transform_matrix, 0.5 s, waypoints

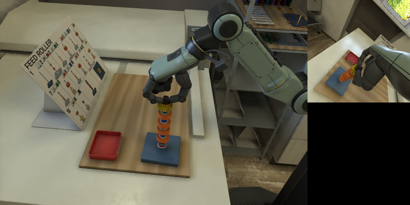R 581 -4 221, 0 0 -100, 100 -9 0, 7, tips 23 37 127, 29 72 128, 8 54 76, -14 52 67. Base. Camera 660 531 663, -7 -77 -64, -100 6 3
matrix: 0.091 0.996 -0.001 0.581 0.996 -0.091 0.000 -0.004 0.000 -0.001 -1.000 0.221; gripper: 0.007; thumb: 0.023 0.037 0.127; index: 0.029 0.072 0.128; middle: 0.008 0.054 0.076; ring: -0.014 0.052 0.067
base: 0.000 0.000 0.000

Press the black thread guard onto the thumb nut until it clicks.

matrix: 0.091 0.996 -0.001 0.581 0.996 -0.091 0.000 -0.004 0.000 -0.001 -1.000 0.231; thumb: 0.023 0.037 0.128; index: 0.026 0.074 0.130; middle: 0.008 0.054 0.084; ring: -0.014 0.051 0.074
